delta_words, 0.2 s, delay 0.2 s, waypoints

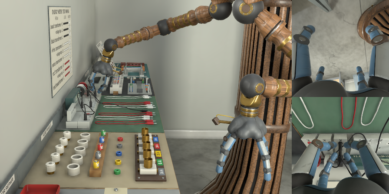R -291 489 2035, -31 95 -1, -65 -22 -73, 39, tips 0 -29 179, 29 0 179, 0 29 179, -27 0 179. L 363 525 1113, 0 100 0, -47 0 88, 195, tips 0 110 179, 110 0 179, 0 -110 179, -110 0 179. Base. Camera 576, 1 25 97, 100 -3 0

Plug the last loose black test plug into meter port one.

R right 48 up 46 near 33 cw 2 tipright 8 close 15t500504500i497500500m500496500r502500500 L right 0 cw 1 B500500500
